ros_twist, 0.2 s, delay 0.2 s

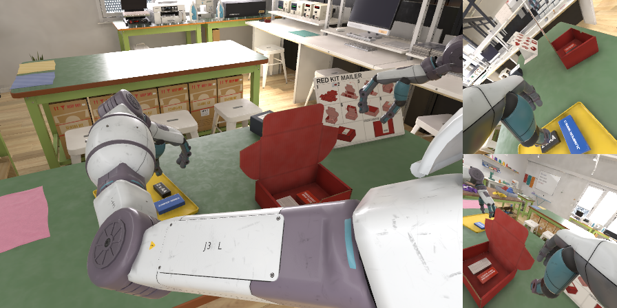R 613 -313 288, 12 22 -97, 95 25 18, 45, tips 21 25 153, 30 91 155, 5 91 155. L 865 256 133, 12 0 -99, -12 99 -1, 57, tips 22 -17 153, 30 -95 154, 6 -95 154. Base. Camera 54 486 685, 75 -41 -53, -48 -88 -1

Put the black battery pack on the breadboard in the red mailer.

right_twist: {linear: {x: 0.000, y: 0.000, z: 0.000}, angular: {x: 0.00, y: 0.00, z: 0.00}}
right_gripper: {position: 0.045}
right_thumb: {thumb_x: 0.000, thumb_y: 0.000, thumb_z: 0.000}
right_index: {index_x: 0.000, index_y: 0.000, index_z: 0.000}
right_middle: {middle_x: 0.000, middle_y: 0.000, middle_z: 0.000}
left_twist: {linear: {x: 0.048, y: 0.023, z: -0.003}, angular: {x: 0.00, y: 0.00, z: 0.00}}
left_gripper: {position: 0.055}
left_thumb: {thumb_x: 0.000, thumb_y: 0.000, thumb_z: 0.000}
left_index: {index_x: 0.000, index_y: 0.000, index_z: 0.000}
left_middle: {middle_x: 0.000, middle_y: -0.009, middle_z: 0.000}
cmd_vel: {linear: {x: 0.000, y: 0.000}, angular: {z: 0.00}}
